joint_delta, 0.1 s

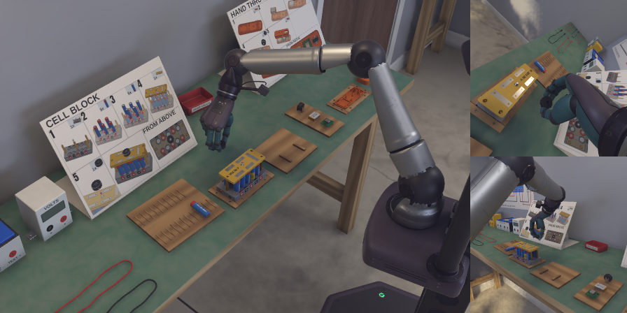R joints 28 47 41 66 8 71 -86, 616 55 112, 0 0 -100, 8 100 0, 22, tips 15 28 124, 23 65 125, 6 64 124, -10 43 56, -22 42 51. Torso joints 593. Base. Camera 24 1193 1235, 32 -67 -68, -89 -45 2

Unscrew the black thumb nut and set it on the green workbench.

R497464449582530311647485t501515495i499495498m500493497r500500500l501499501
